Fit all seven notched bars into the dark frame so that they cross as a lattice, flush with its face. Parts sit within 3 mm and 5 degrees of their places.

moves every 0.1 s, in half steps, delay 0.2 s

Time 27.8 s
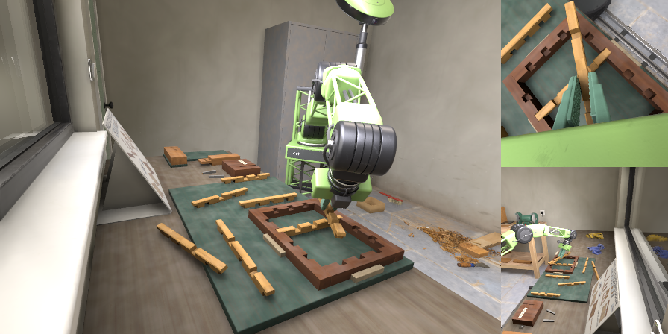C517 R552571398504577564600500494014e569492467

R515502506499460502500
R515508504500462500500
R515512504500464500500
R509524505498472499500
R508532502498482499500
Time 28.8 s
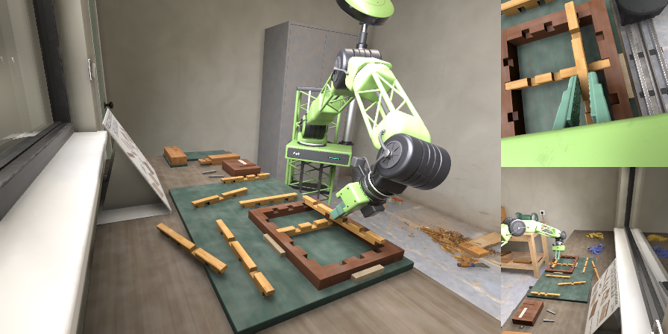C517 R558577400472577558590500544014e584482469

hold
R500510500
R499520502499502502500
R499524502
R500518500
R500512500
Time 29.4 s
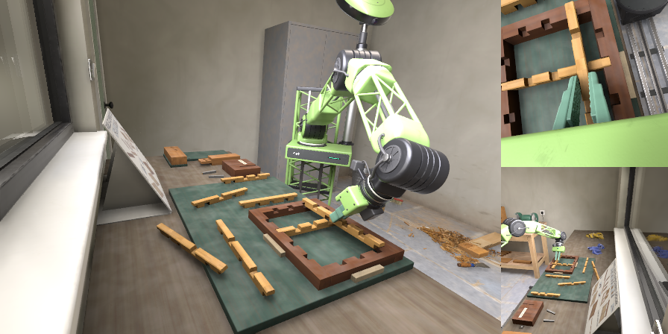C517 R558580400472577558590500543014e584483469

R499506502
R499506502
R499508502502500501500
R500512500504500501500
R500512500504500501500
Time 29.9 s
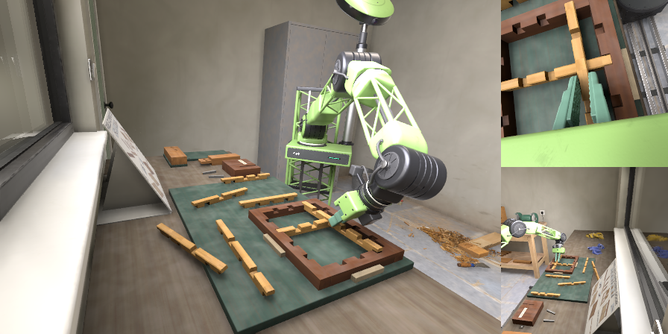C517 R558583401472576558590500543014e584485468

R500508500
hold
hold
R500504500500500500510
hold
hold
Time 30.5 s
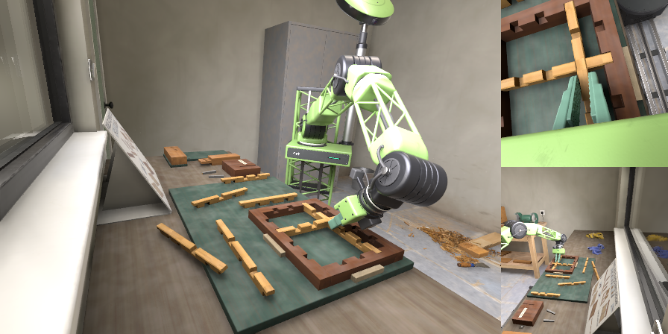C517 R558584401472575560590500543014e584487467

hold
R497486505500498500500
R490462514500494500500
R477452531500484500500
R463464554498472499500
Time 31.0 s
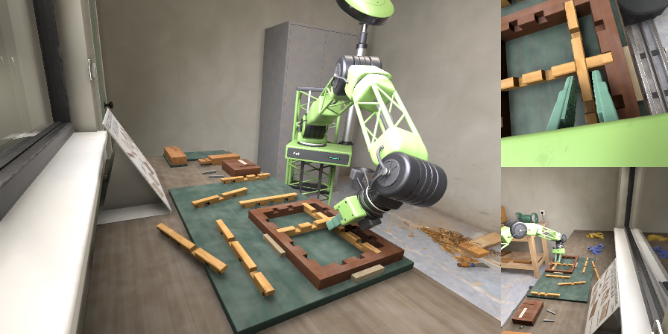C517 R557584401471575560590500543025e584487467

R452480572498464499504
R448484577498460499500
R449488575500460500504
R449490573500460500500
R449490573498462499500
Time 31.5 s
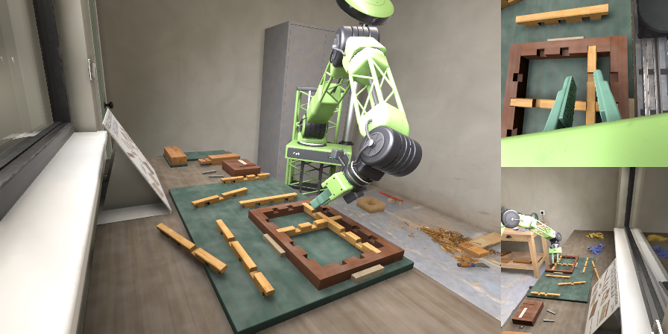C517 R547576416457576550576500565029e583462479

R451490574499462498500
R451490574501462498503
R452492572500462500500
R452494572500460500500
R454494572501460498500
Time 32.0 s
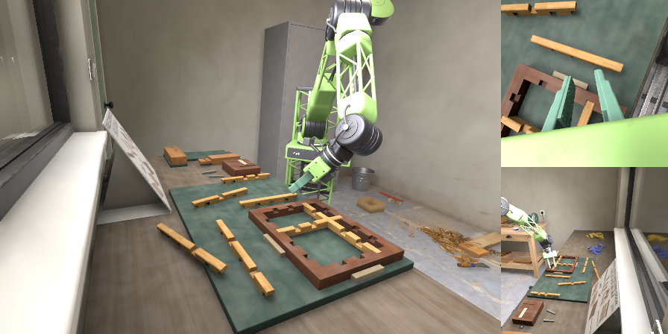C517 R535574434444576533551500586032e580441494

R454494572501462498503
R454494572499462498500
R456494573498462499500
R453496574500462500500
R456498571501464498500
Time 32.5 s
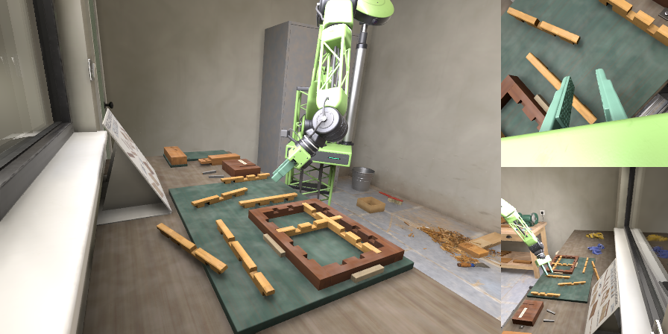C517 R521572455437577508513500599035e573425510

R459498568501464498500
R463498562500466500500
R464502559500468500500
R466502557501470498500
R468506556502470499500
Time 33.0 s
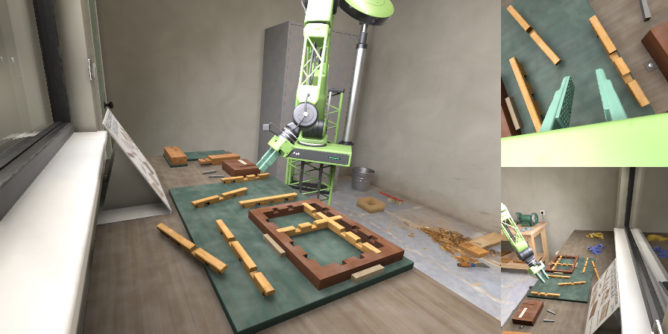C517 R510571474438577487480501598035e563415524

R472510550502472501500
R483510533500482500500
R493504512
hold
hold
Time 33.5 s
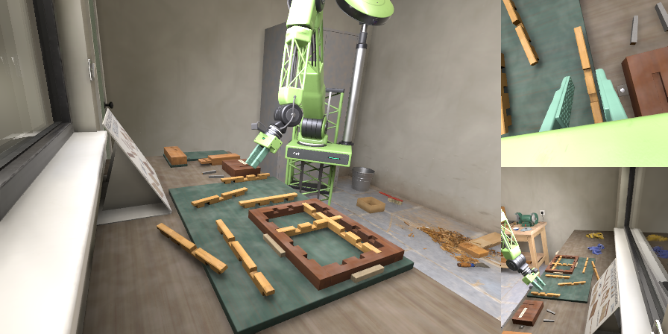C517 R503573487444578473457500590035e552412532

hold
hold
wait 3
R498522499
R498546499500498500500
R499552498
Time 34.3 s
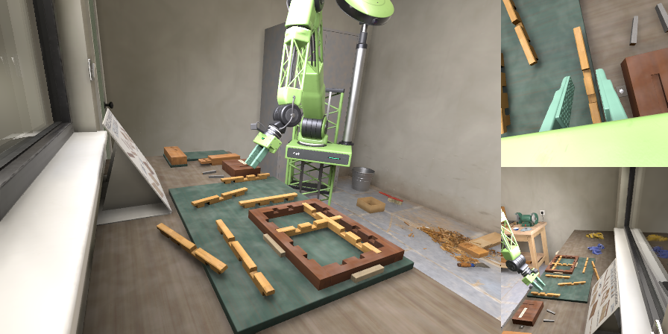C517 R502574487444578473456500590035e551413532

R502540501
R501528502
R500522500
R500510500
R500504500
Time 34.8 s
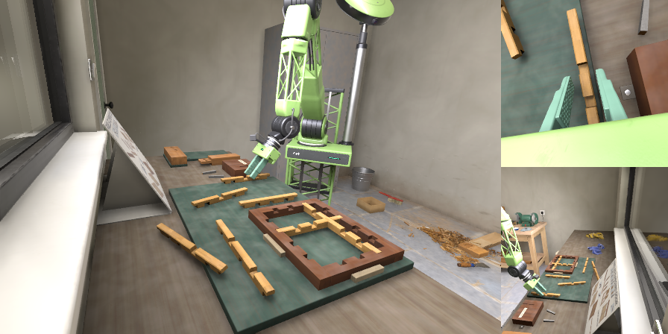C517 R502584487444578472456500590035e547421524

R499500502501500498500
R500500500501500498464
R500500500
hold
hold
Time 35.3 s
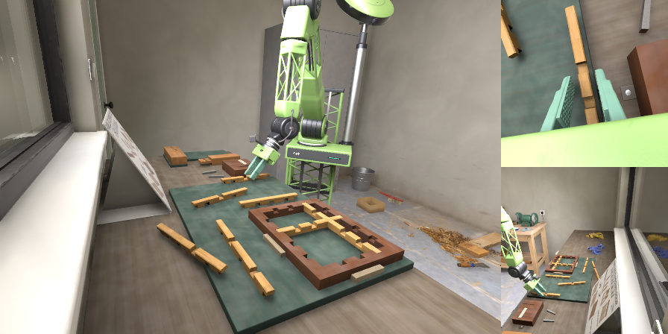C517 R502585487445579472456500590029e546422523

R500502500
hold
hold
hold
R502474494500504500500
R505450489500510500500
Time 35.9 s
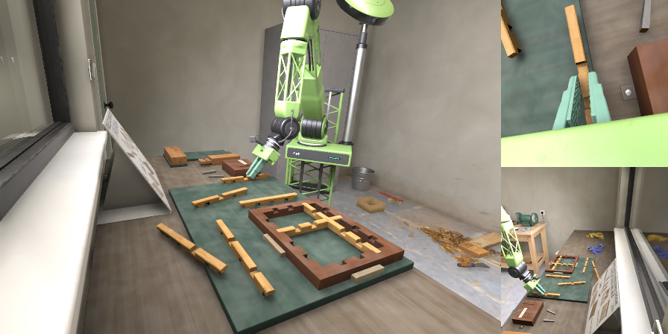C517 R502585487445579472456500590014e546422523

R508452479500520500500
R509474467502528501500
R513488460502532501500
R516488463500534500500
R514492462500534500500
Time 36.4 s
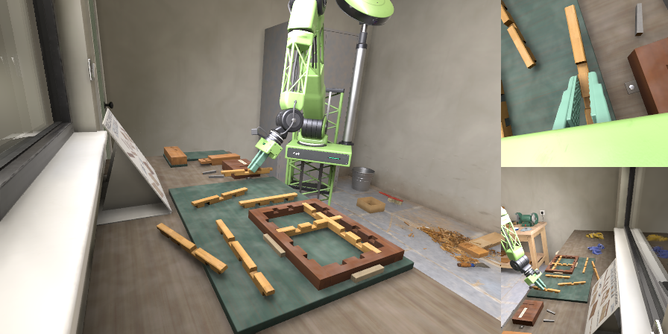C517 R503577483442579480468500595014e554417526

R515492460500536500500
R518492457500538500500
R518494457500538500500
R518494457500540500500
R518494457500540500500
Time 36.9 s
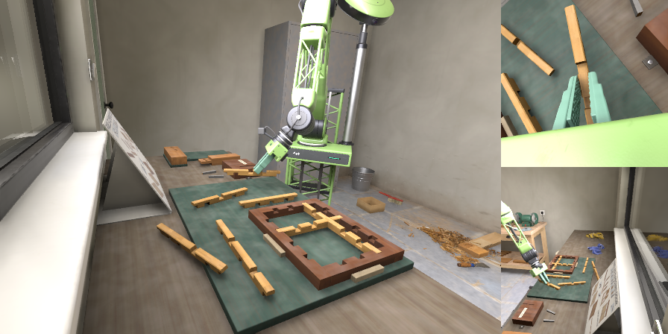C517 R508575472438579500500500600014e562420518

R520494456500540500500
R520496456500538500500
R522496456500538500500
R523496454500540500500
R523496454498540499500
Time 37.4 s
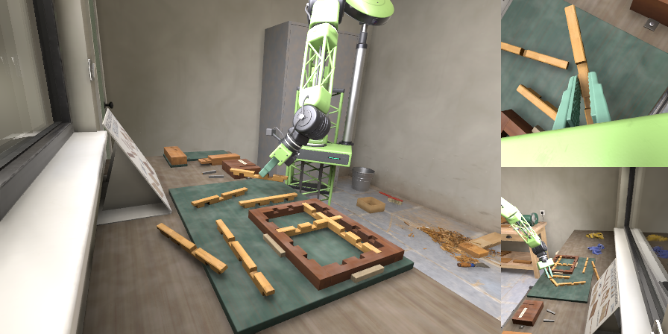C517 R512573461442579520533500595014e566428509

R520498456498538499500
R520496456500538500500
R523496454500540500500
R523498452500540500500
R523498452500538500500
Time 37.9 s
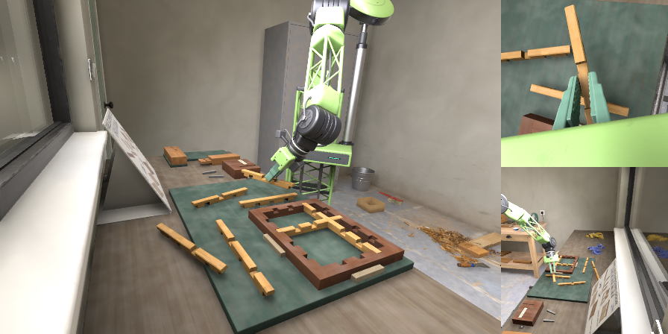C517 R518572449453579539564500577014e566438499

R523498452500538500500
R525498453500540500500
R525498453498540499500
R524500450498538499500
R524498450498538499500
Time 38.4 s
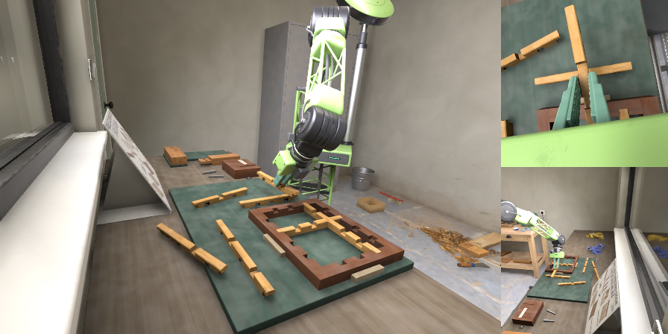C517 R525571437470579553587500549014e564450490

R526500451501540498500
R526500451501540498500
R524500449500538500500
R524500449500540500500
R524500449498540499500
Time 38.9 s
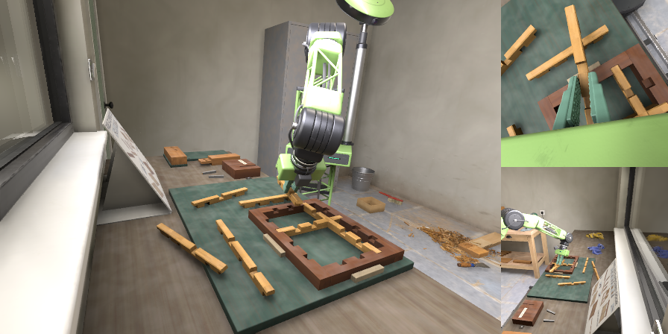C517 R532571422494580560599500511014e561464482

R524500449498540499500
R527498447500540500500
R525502447500538500500
R525502445500538500500
R525502445498540499500
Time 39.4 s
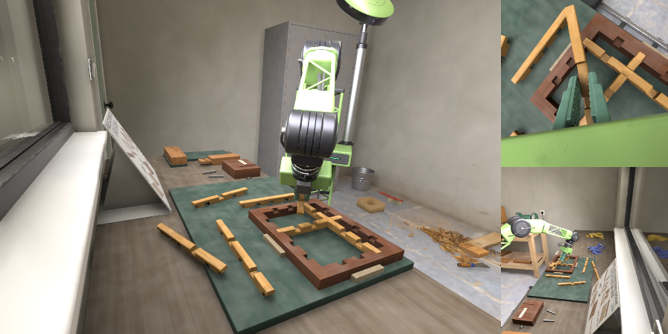C517 R538570409513580558598501478014e557478475

R525504445498540499500
R525502445498540499500
R526502443501540498500
R524504442501540498500
R523506444498540499500
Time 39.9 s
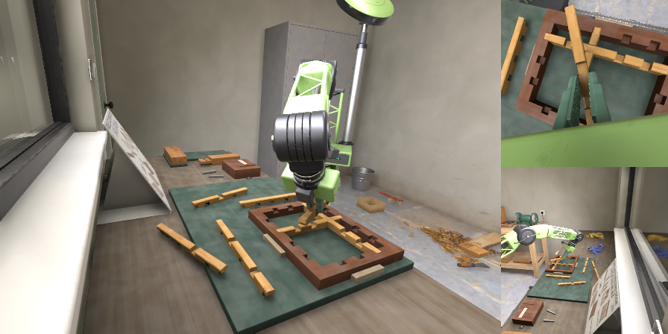C517 R546571393534581548581501442014e554492471

R523506444498540499500
R522508442498540499500
R519518445500536500500
R512526462500526500500
R506532477500516500500
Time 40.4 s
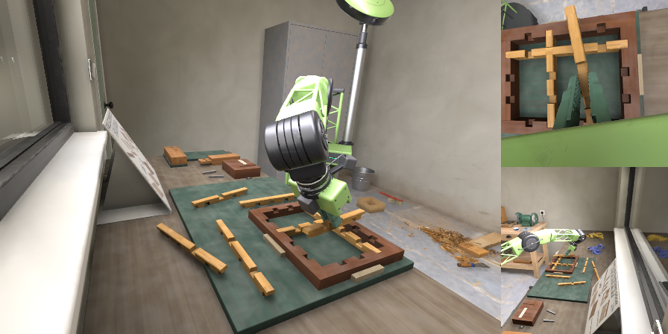C517 R552572377549581533555500417014e552506467

R503522490
hold
hold
hold
hold
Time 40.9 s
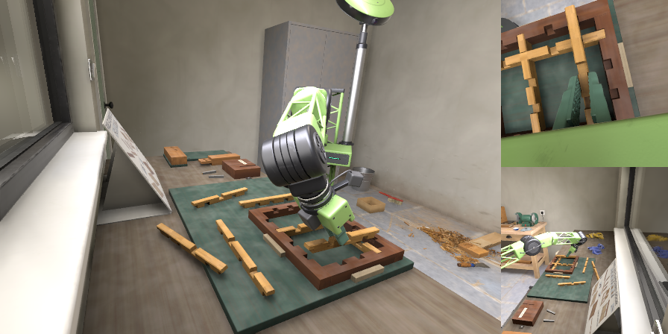C517 R554577372553581526543500410014e551512466

hold
hold
R501500502
hold
R500500500
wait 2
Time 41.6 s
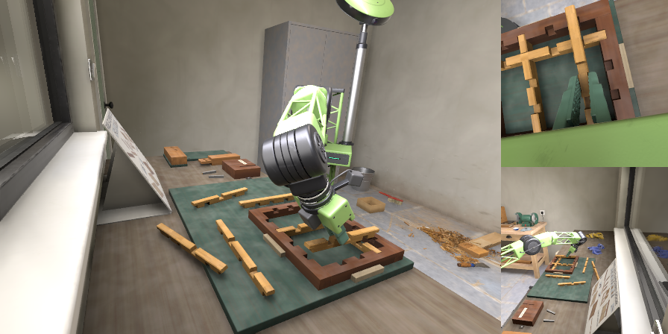C517 R554577372553581526544500410014e551511466

R500506500
R501516498498500501500
R501522498
R500516500
R500514500
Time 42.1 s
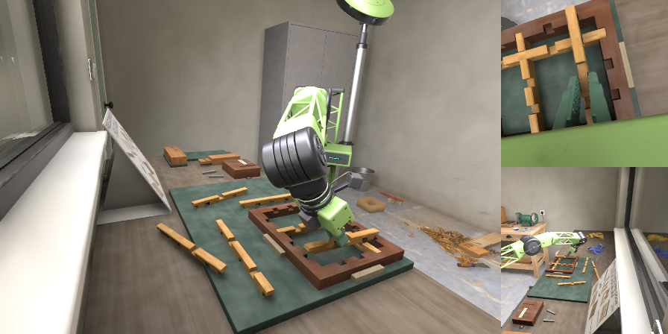C517 R554579372553581526544500410014e551511466

R502510501
R502512501500500500500
R502510501501500498500
R500510500501500496500
R498514499503500495500
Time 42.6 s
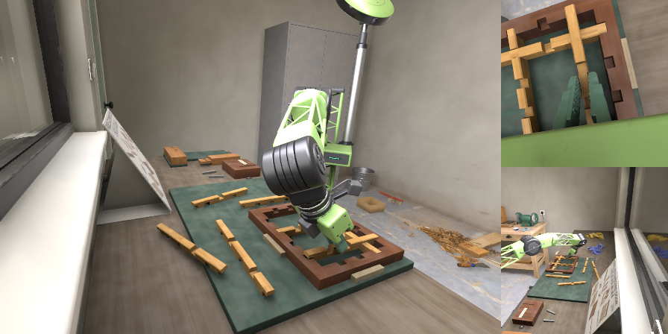C517 R554583372553581525543500410014e552512465

R500512500
hold
R500502500500500500500
hold
R500502500500500500510
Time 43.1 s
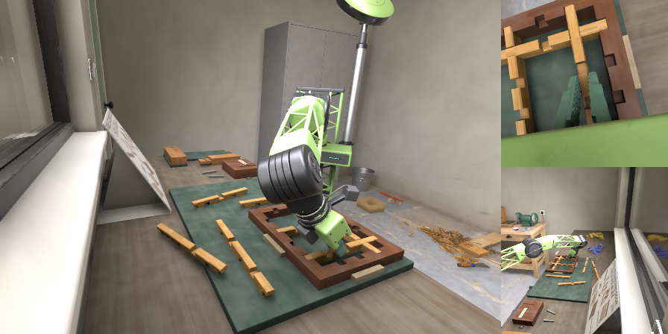C517 R554585372555579527543500410014e551517465

hold
R500502500
hold
hold
R496482499500504500500
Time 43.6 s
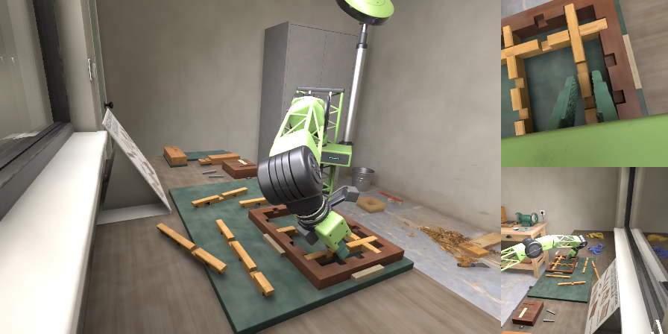C517 R554585372556579527543500410024e551517465

R492458498500508500500
R480452499500518500500
R468470496501530498503
R460482495501536498500
R460486495501538498503
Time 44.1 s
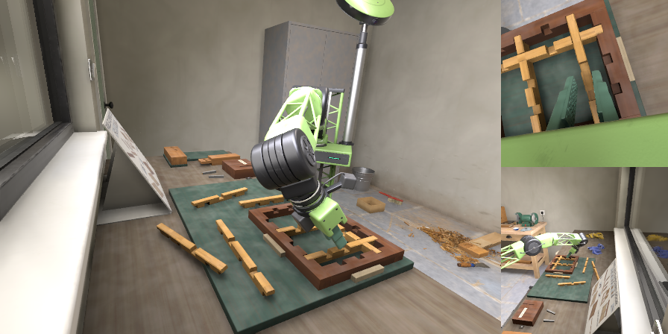C517 R551578371558579521534500406024e549511466

R458488493499538498500
R456492492499538498500
R456490494500538500500
R458490495500538500503
R456492494498538499500
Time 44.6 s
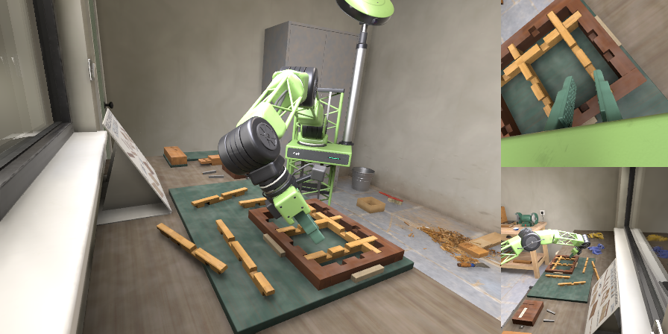C517 R540575370563577500500500400029e540497473

R454494494499538498500
R454492494500538500500
R456494494500538500503
R454494494498538499500
R452496495498538499500
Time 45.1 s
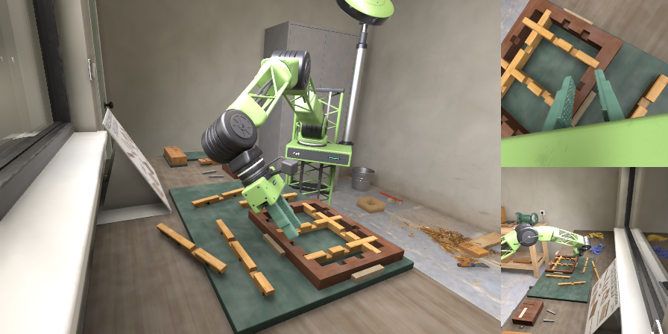C517 R528573368560577478466500406034e534485481

R454496494498536499500
R453496496498538499500
R452498495501538498500
R451496497500538500500
R452500495498538499500
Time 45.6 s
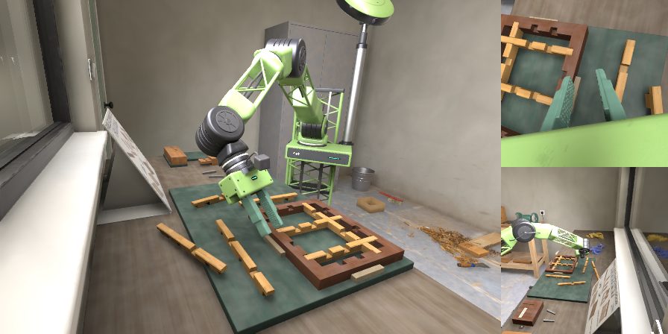C517 R516572367550576458435500424035e530475487

R451500497498538499500
R449504497498536499500
R453510498500536500500
R467512499500526500500
R487506501
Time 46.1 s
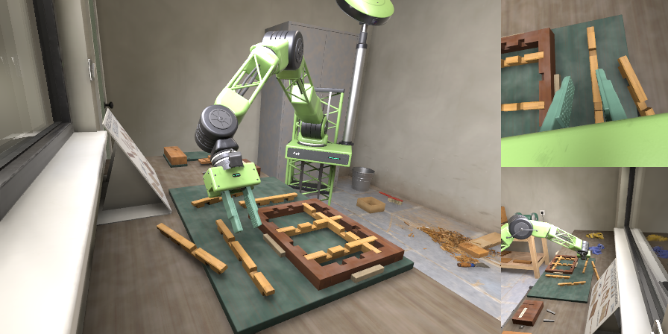C517 R503572366533575442413500450035e528468492

hold
hold
hold
hold
R500524500
R500546500
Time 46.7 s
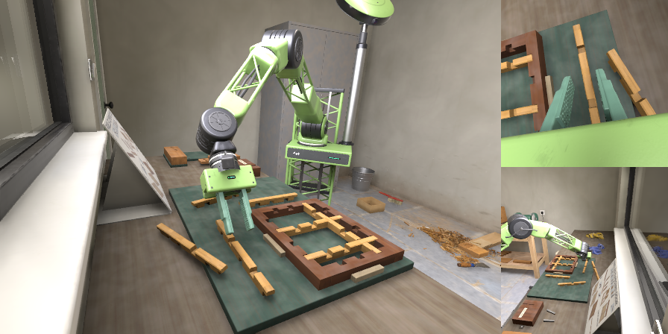C517 R500573366529575440410500457035e527467493

R501552498
R502538501
R502526501
R500522500
R500512500
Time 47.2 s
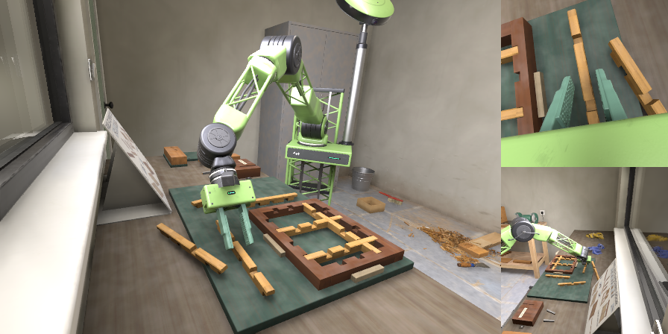C517 R500583366529575440410500457035e526472490

hold
hold
R500502500499500502465
hold
hold
hold
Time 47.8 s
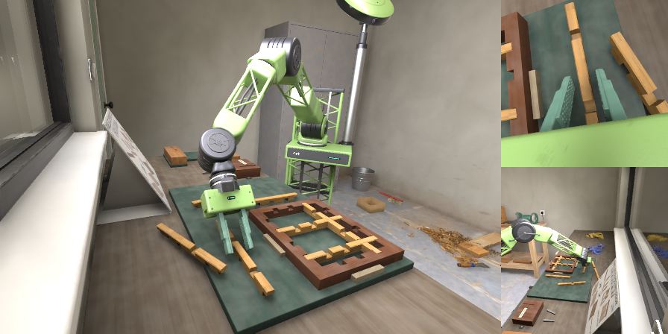C517 R500585366528575440410500457035e526474490

hold
hold
hold
hold
R500474500
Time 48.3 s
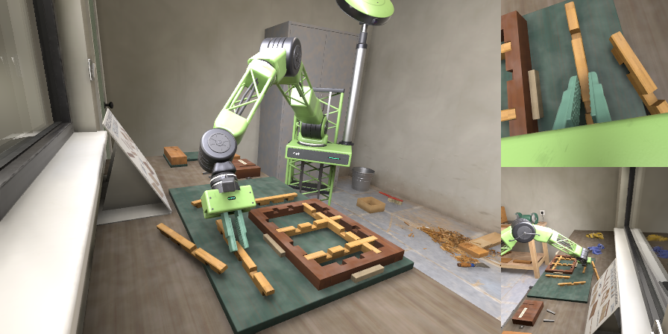C517 R500585366528575440410499457014e526474490

R500448500
R499432502
R500434500
R500432500
R500428500
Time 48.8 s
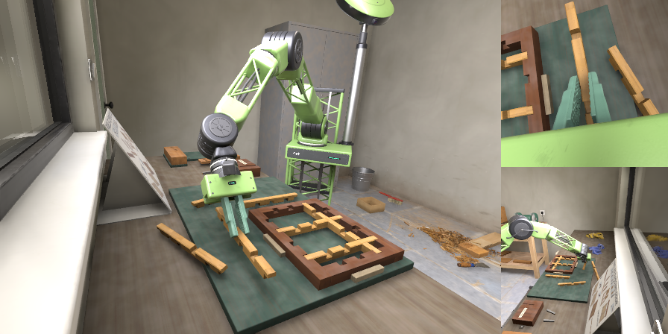C517 R500575366528575440410499457014e527469492

R500424500
R500424500
R500422500
R500420500
R500416500
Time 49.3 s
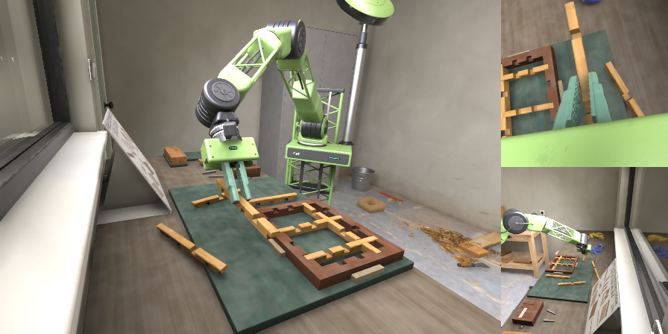C517 R500555366528575440410499457014e530459497

R500412500
R500412500
R501408498
R500406500
R500410500
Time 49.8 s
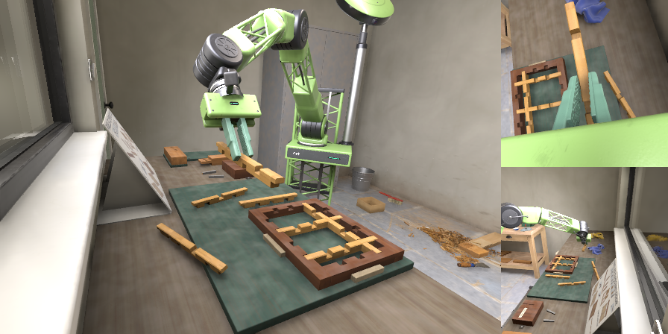C517 R500532366528575440410499457014e532451502

R500442500
hold
R501502498
hold
hold
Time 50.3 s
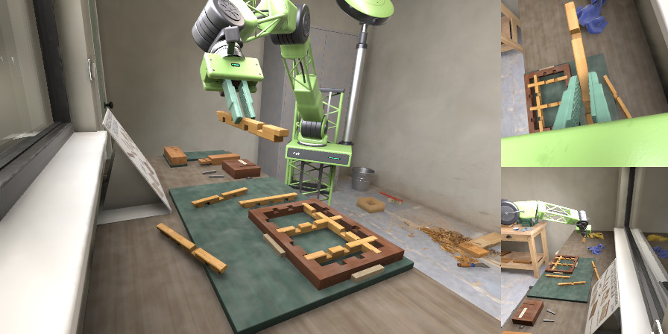C517 R500517366528575440410499457014e534446505

B501501499
B503503497
B505506494
B507508491
B510510489
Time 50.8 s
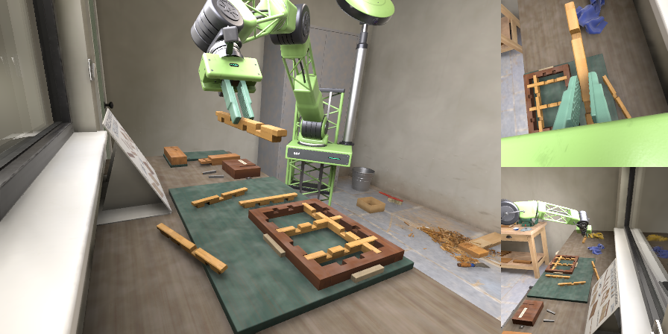C517 R499517366528575440409499458014e534446504

B512512487
B513514485
R500500500 B515516483
B517519480
B519522477
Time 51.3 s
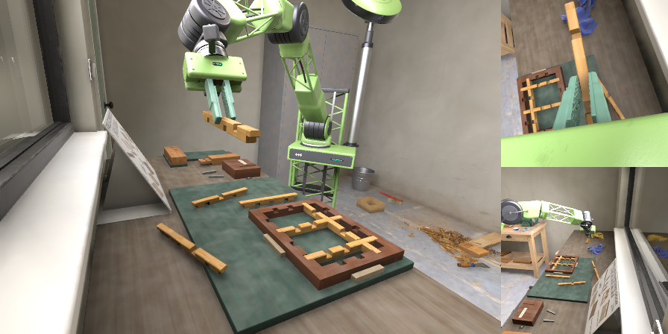C517 R490517363525575438408499462014e531446500

B520525476
B522528474
B524530472
B525533469
B525536468
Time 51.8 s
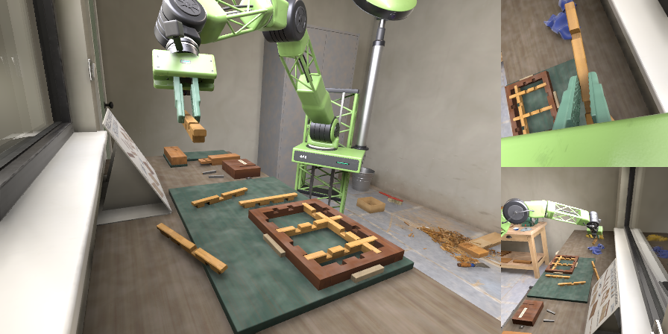C517 R474517360519575436405499470014e527446493

B526539466
B528542464
B528546463
B527549462
B528551460
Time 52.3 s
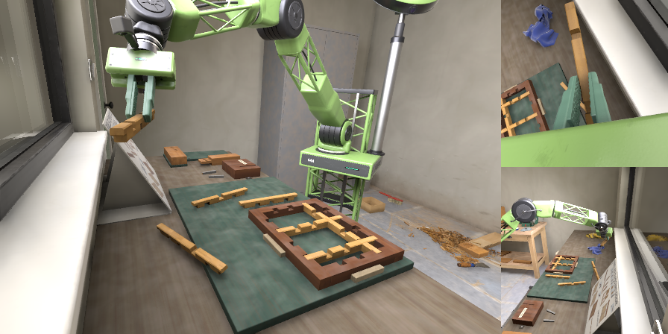C517 R452517357511575434402499482014e522446483

B528554458
B526558457
B525561457
B525563456
B523565455
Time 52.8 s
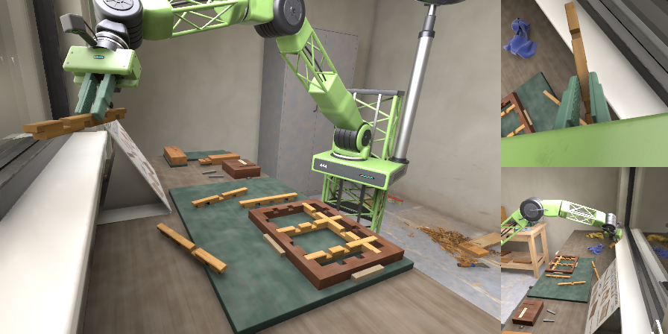C517 R432517357501575433400499498014e520446471

B521568454
B519569453
B517571453
B514572453
B512573452
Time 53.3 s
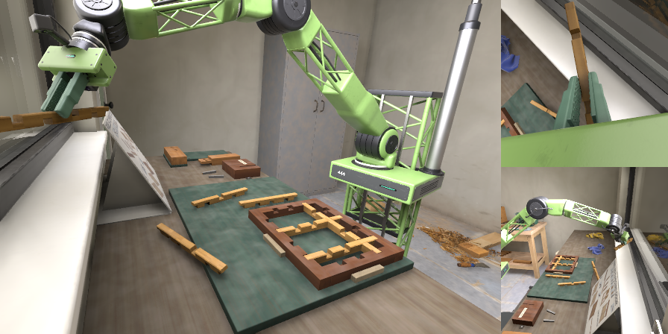C517 R416517361490575434401499515014e521446458

B510573452
B507573452
B504573453
B501573453
B499572453
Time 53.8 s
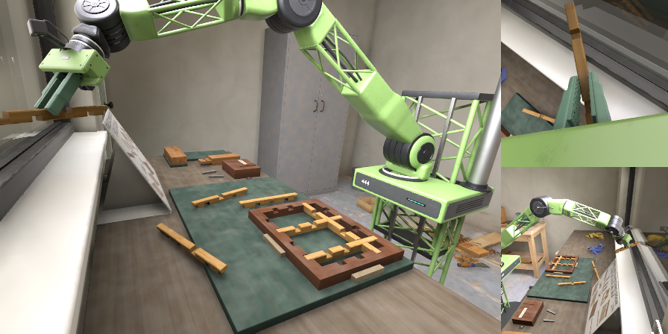C517 R406517370479575437405499531014e526446447

B497570454
B494568455
B492566456
B490564456
B488562457
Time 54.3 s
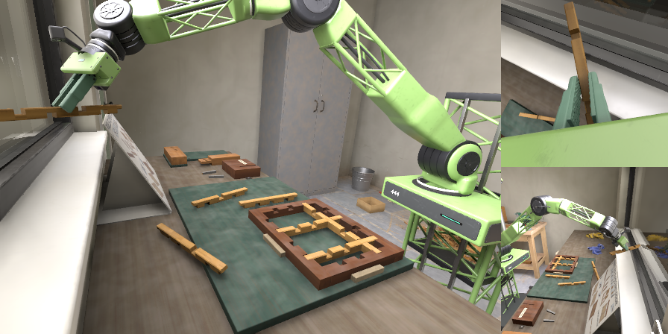C517 R405517384468575442412499548014e535446439

B487559458
B486556460
B485552462
B484549463
B484547464
